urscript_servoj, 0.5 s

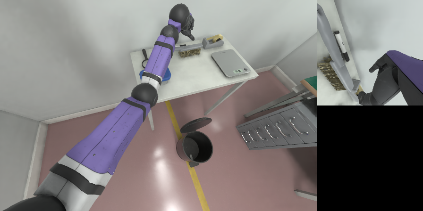R joints -50 64 56 9 -63 -65, 563 610 900, 72 0 -69, 1 100 1, 31, tips 15 13 122, 15 82 123, 6 37 87, -9 31 78, -18 32 70. Torso joints 7. Base. Camera 217 59 1268, 12 42 -90, 96 -28 0
servoj([-0.8805, 1.1194, 0.9730, 0.1486, -1.0990, -1.1325])
rq_move(170)
set_thumb([0.015, 0.013, 0.122])
set_index([0.015, 0.082, 0.123])
set_middle([0.006, 0.037, 0.087])
set_ring([-0.009, 0.031, 0.078])
set_little([-0.018, 0.032, 0.070])
set_torso([0.007])
set_base([0.000, 0.000, 0.0000])

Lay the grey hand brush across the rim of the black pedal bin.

servoj([-0.8734, 1.1140, 0.8095, 0.1027, -0.9310, -1.0865])
rq_move(169)
set_ring([-0.009, 0.031, 0.079])
